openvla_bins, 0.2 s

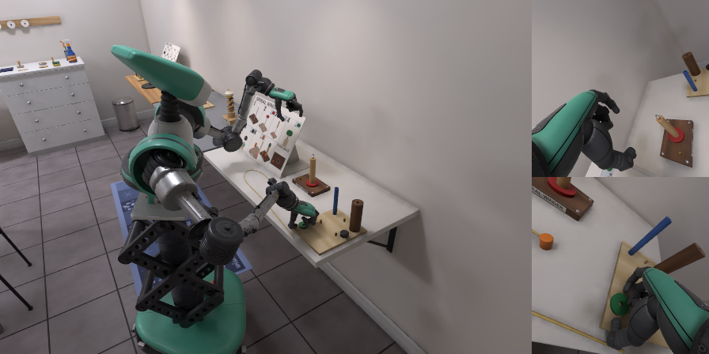R 140 183 1285, 4 86 51, 93 -22 29, 30, tips 16 16 107, 16 78 107, 6 43 75, -10 40 66, -22 39 59. L 107 -249 1431, 35 83 44, -88 13 45, 43, tips 15 -7 120, 15 -87 121, 6 -43 75, -10 -40 66, -21 -39 60. Base. Camera 840, -4 -85 -52

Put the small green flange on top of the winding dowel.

129 129 129 128 128 128 79 128 128 128 128 128 128 128 128 128 128 128 128 128 128 128 128 128 128 128 128 128 117 128 128 128 128 128 128 128 128 128 128 128 128 128 128 128 128 128 128
